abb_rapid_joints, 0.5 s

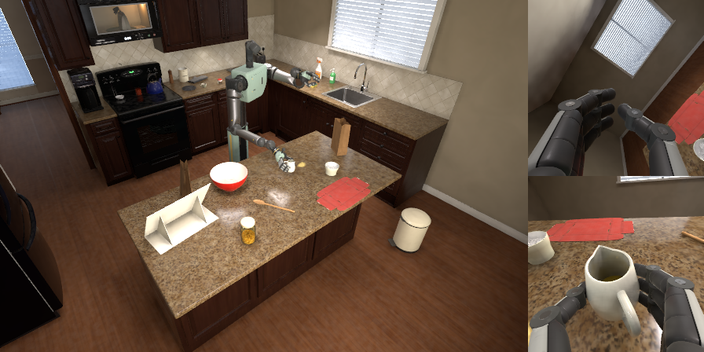R joints 10 22 1 82 -4 -29 113, 724 -441 1009, 88 -18 -44, -20 -98 1, 60, tips 0 -43 145, 23 29 146, 0 35 147, -23 35 147. L joints 80 2 -53 85 -15 -56 96, 738 -171 1582, 90 -43 0, -21 -46 -86, 3, tips 0 11 145, 23 -9 146, 0 -9 146, -23 -10 147. Torso joints 927. Base. Camera 1602 -2132 2303, -44 68 -59, 84 55 0
T_ROB_R: MoveAbsJ [9.8,21.8,0.8,81.7,-3.6,-29.0,113.4], vmax, fine, tool0;
T_ROB_R: g_MoveTo 60.4;
T_ROB_R: Set_thumb [0.0,-43.4,144.8];
T_ROB_R: Set_index [23.0,29.3,146.0];
T_ROB_R: Set_middle [0.0,34.7,146.6];
T_ROB_R: Set_ring [-23.0,34.6,146.9];
T_ROB_L: MoveAbsJ [80.2,1.7,-52.7,84.8,-15.2,-56.3,96.1], vmax, fine, tool0;
T_ROB_L: g_MoveTo 3.1;
T_ROB_L: Set_thumb [0.0,11.4,145.1];
T_ROB_L: Set_index [23.0,-9.5,146.4];
T_ROB_L: Set_middle [0.0,-9.4,146.2];
T_ROB_L: Set_ring [-23.0,-9.6,146.8];
Set_torso [926.7];
Set_base [0.0,0.0,0.0];

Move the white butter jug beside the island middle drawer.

T_ROB_R: MoveAbsJ [12.4,20.9,-1.1,70.6,-0.8,-20.8,112.3], vmax, fine, tool0;
T_ROB_R: g_MoveTo 45.8;
T_ROB_R: Set_thumb [0.0,-29.6,143.7];
T_ROB_R: Set_index [23.0,25.4,145.5];
T_ROB_R: Set_middle [0.0,25.2,145.4];
T_ROB_R: Set_ring [-23.0,25.2,145.6];
T_ROB_L: MoveAbsJ [80.2,1.7,-52.6,85.0,-15.3,-56.4,96.1], vmax, fine, tool0;
T_ROB_L: Set_thumb [0.0,11.0,144.9];
T_ROB_L: Set_index [23.0,-9.2,146.5];
T_ROB_L: Set_middle [0.0,-9.1,146.8];
T_ROB_L: Set_ring [-23.0,-9.5,146.9];
